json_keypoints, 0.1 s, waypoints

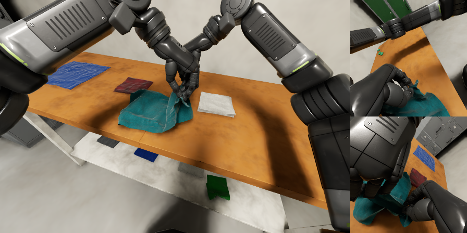R 604 -130 1018, 0 1 -100, 44 90 1, 0, tips 16 41 125, 19 55 126, 4 50 126, -13 47 122, -27 49 110. L 485 -87 1026, 0 -1 -100, 24 97 -1, 0, tips 17 -46 121, 21 -58 126, 5 -55 125, -13 -51 122, -28 -53 109. Head -10 30. Camera 206 -17 1213, 71 -15 -69, -16 -99 4
{"right": {"points": [604.2, -131.3, 1138.5, 600.1, -139.3, 1018.4, 608.8, -121.3, 1018.6], "thumb": [15.7, 40.9, 124.8], "index": [19.3, 54.8, 126.2], "middle": [4.3, 50.3, 125.6], "ring": [-12.6, 46.6, 121.8], "little": [-27.2, 48.8, 109.5]}, "left": {"points": [484.4, -85.7, 1146.3, 487.2, -77.2, 1026.2, 482.4, -96.6, 1026.4], "thumb": [16.5, -45.8, 120.8], "index": [21.1, -58.2, 125.7], "middle": [4.6, -55.2, 124.7], "ring": [-13.0, -51.0, 121.8], "little": [-28.1, -53.2, 109.3]}, "head": [-0.171, 0.519]}

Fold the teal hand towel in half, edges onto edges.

{"right": {"points": [624.1, -133.6, 1118.5, 620.0, -142.6, 998.5, 628.2, -124.4, 998.5], "thumb": [19.8, 74.7, 107.2], "index": [19.6, 34.3, 117.1], "middle": [4.8, 41.3, 120.8], "ring": [-12.6, 47.3, 121.8], "little": [-27.1, 49.2, 109.1]}, "left": {"points": [502.4, -88.0, 1136.3, 507.2, -80.6, 1016.2, 501.6, -99.8, 1016.4], "thumb": [18.8, -66.2, 110.3], "index": [19.7, -41.2, 118.4], "middle": [4.9, -47.5, 120.7], "ring": [-12.9, -50.5, 121.6], "little": [-27.9, -53.6, 109.3]}, "head": [-0.173, 0.519]}
